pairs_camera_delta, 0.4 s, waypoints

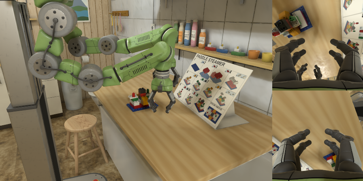R 114 80 902, 2 93 37, -98 -6 20, 40, tips 18 -28 146, 18 28 146, -18 27 146, -18 -27 146. L 153 -37 1046, 0 93 37, 100 0 -1, 68, tips 18 42 145, 18 -43 145, -18 -43 145, -18 43 145. Base. Camera 1360, -2 -93 -36

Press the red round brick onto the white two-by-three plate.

R: position x=+0 y=+0 z=+0 grip=+1 thumb thumb_x=+0 thumb_y=+0 thumb_z=+0 index index_x=+0 index_y=+0 index_z=+0 middle middle_x=+0 middle_y=+0 middle_z=+1 ring ring_x=+0 ring_y=+0 ring_z=+0 | L: position x=+19 y=+11 z=+3 rotation rx=-0.5 ry=-0.1 rz=-0.9 grip=+1 thumb thumb_x=+0 thumb_y=+0 thumb_z=+0 index index_x=+0 index_y=+0 index_z=+0 middle middle_x=+0 middle_y=+0 middle_z=+0 ring ring_x=+0 ring_y=+0 ring_z=+0 | base forward=+0 left=+0 turn_left=+0.0
